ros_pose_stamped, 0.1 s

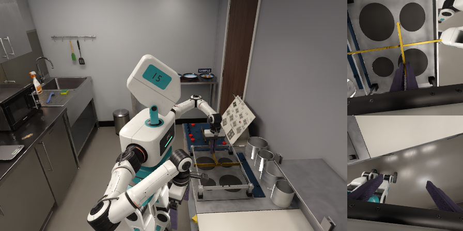R 330 -330 311, 0 0 -100, 0 -100 0, 128. L 345 304 146, -1 1 -100, -92 -40 0, 5. Base. Camera 506 -867 1046, -31 82 -47, 94 35 -1
right_pose: {position: {x: 0.3295, y: -0.3297, z: 0.3105}, orientation: {x: -1.000, y: 0.000, z: 0.000, w: 0.000}}
right_gripper: {position: 0.1280}
left_pose: {position: {x: 0.3455, y: 0.3043, z: 0.1463}, orientation: {x: -0.836, y: 0.549, z: 0.005, w: 0.002}}
left_gripper: {position: 0.0055}
base: {forward: 0.0000, left: 0.0000, turn_left: 0.000}

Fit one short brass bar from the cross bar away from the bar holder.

right_pose: {position: {x: 0.3294, y: -0.3300, z: 0.3105}, orientation: {x: -1.000, y: 0.000, z: 0.000, w: 0.001}}
left_pose: {position: {x: 0.3699, y: 0.2559, z: 0.1473}, orientation: {x: -0.836, y: 0.549, z: 0.002, w: 0.001}}
left_gripper: {position: 0.0000}
